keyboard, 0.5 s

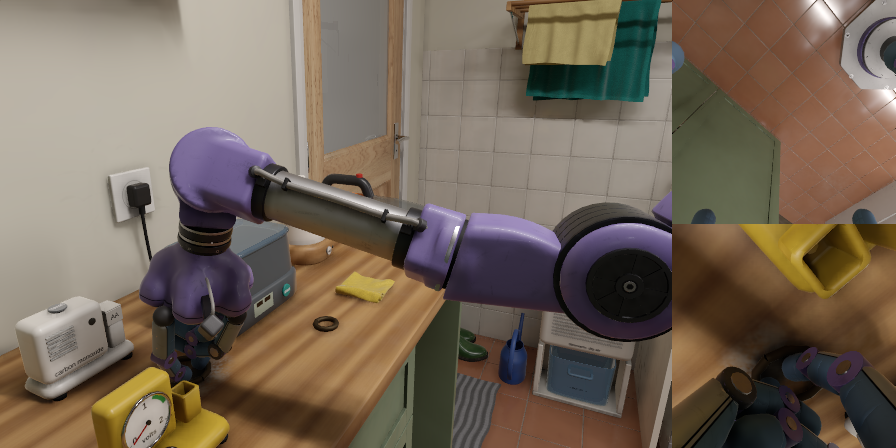R -196 360 535, -22 97 10, -88 -25 41, 0, tips 0 22 144, 12 0 179, 0 -24 104, -17 0 179. L -120 134 -113, 0 100 0, 45 0 89, 195, tips 0 110 179, 110 0 179, 0 -110 179, -110 0 179. Camera 379, -1 30 95, 100 2 0

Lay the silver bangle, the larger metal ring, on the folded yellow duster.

R> d62 w4 k1 q2 l1 middle 0 0 -1
